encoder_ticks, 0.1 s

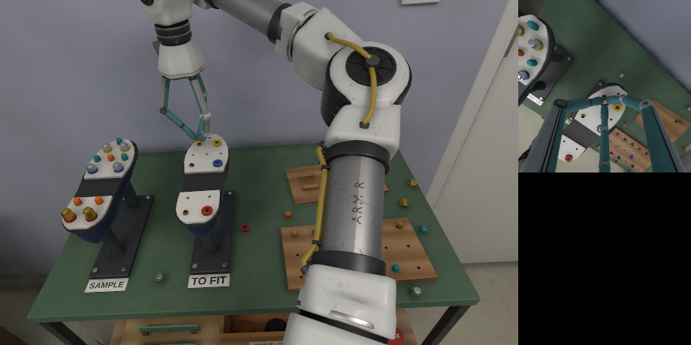R joints 134 20 -92 66 -71 105 -51, 661 -27 192, 0 0 -100, 17 -99 0, 7, tips 0 -8 199, 8 5 199, -11 6 199. Torso joints 124. Base. Camera 88 -177 590, 74 3 -67, -2 -100 -6
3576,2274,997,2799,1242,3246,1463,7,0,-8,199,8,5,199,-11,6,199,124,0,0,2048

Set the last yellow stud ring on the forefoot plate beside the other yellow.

3571,2271,997,2799,1238,3236,1465,0,0,3,195,-7,-3,193,4,-3,193,124,0,0,2048
